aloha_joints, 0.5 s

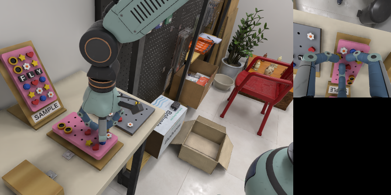R joints -39 36 96 -7 42 -45, 393 334 43, -1 0 -100, 2 100 0, 19, tips 0 -16 130, 16 9 132, -16 9 132. Torso joints 277. Base. Camera 71 549 464, 52 -60 -60, -67 -73 15
[-0.679, 0.626, 1.679, -0.117, 0.741, -0.791, 0.13, 0.000, -0.016, 0.130, 0.016, 0.009, 0.132, -0.016, 0.009, 0.132, 0.277, 0.000, 0.000, 0.000]

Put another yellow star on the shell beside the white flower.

[-0.666, 0.610, 1.666, -0.110, 0.770, -0.811, 0.19, 0.000, -0.022, 0.134, 0.018, 0.010, 0.132, -0.018, 0.010, 0.133, 0.277, 0.000, 0.000, 0.000]
